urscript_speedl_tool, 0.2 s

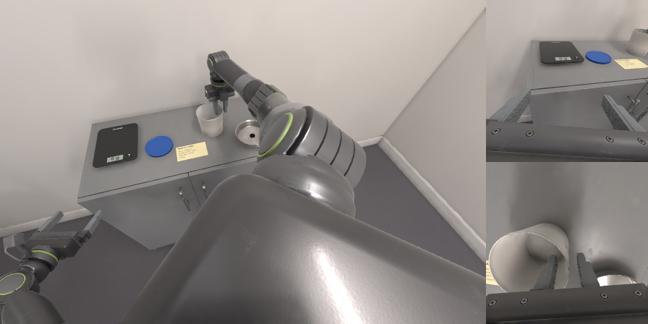R -95 583 699, -5 100 -3, 88 6 47, 30. L -490 587 226, -2 34 94, 100 0 2, 110. Camera 1474, 0 81 59, 100 0 0

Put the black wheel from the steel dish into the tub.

speedl(in_tool([-0.010, 0.001, -0.102, 0.00, 0.00, 0.00]), a=5) # right
rq_move(148) # right
speedl(in_tool([0.000, 0.000, 0.000, 0.00, 0.00, 0.00]), a=5) # left
rq_move(0) # left
